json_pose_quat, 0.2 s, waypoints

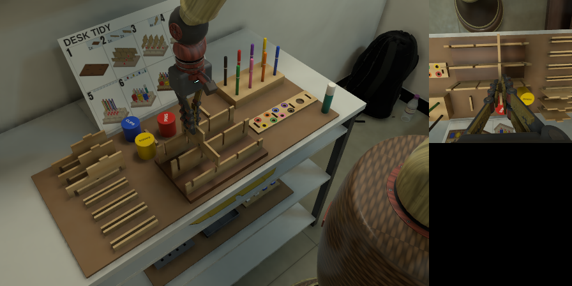R 592 -42 923, 1 4 -100, 37 93 4, 5. Base. Camera 182 521 1604, 35 -58 -74, -86 -51 -1
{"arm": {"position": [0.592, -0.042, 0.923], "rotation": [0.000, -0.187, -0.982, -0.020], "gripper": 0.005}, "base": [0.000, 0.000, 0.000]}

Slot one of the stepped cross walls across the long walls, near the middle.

{"arm": {"position": [0.592, -0.038, 0.913], "rotation": [0.004, -0.187, -0.982, -0.004], "gripper": 0.000}}
